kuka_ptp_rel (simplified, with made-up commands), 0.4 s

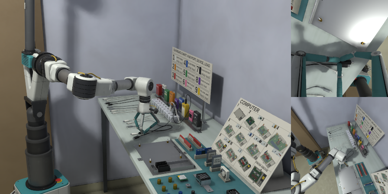R joints 96 96 -102 117 84 -81 -137, 398 -558 17, 0 0 -100, -93 37 0, 3, tips 0 -3 166, 8 4 166, -10 6 167. Torso joints 293. Base. Camera -619 -1906 796, 57 76 -31, 80 -60 1

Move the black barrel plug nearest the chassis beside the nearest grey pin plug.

PTP_REL {A1 -0.61, A2 -3.57, A3 0.92, A4 3.22, A5 -0.08, A6 -0.57, A7 16.86}
GRIP(0.0)
